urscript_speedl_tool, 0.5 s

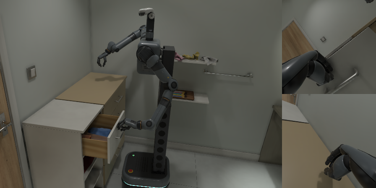R -362 602 2167, 0 100 -1, -97 -1 -25, 8, tips 17 35 123, 25 59 124, 6 59 124, -14 59 120. L -104 848 1387, -68 73 12, 72 69 -12, 5, tips 17 -36 123, 24 -58 124, 6 -58 125, -13 -40 67. Base. Camera 1735, 2 38 92, 100 -5 0

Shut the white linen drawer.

speedl(in_tool([0.000, 0.000, 0.000, 0.00, 0.00, 0.00]), a=5) # right
rq_move(234) # right
set_thumb([0.000, 0.000, 0.000]) # right
set_index([0.000, 0.000, 0.000]) # right
set_middle([0.000, 0.000, 0.000]) # right
set_ring([0.000, 0.000, 0.000]) # right
speedl(in_tool([0.001, -0.048, 0.045, 0.05, 0.00, 0.00]), a=5) # left
rq_move(231) # left
set_thumb([0.000, 0.000, 0.000]) # left
set_index([0.000, 0.000, 0.000]) # left
set_middle([0.000, 0.000, 0.000]) # left
set_ring([0.000, 0.000, 0.000]) # left
set_base([0.000, 0.000, 0.000])
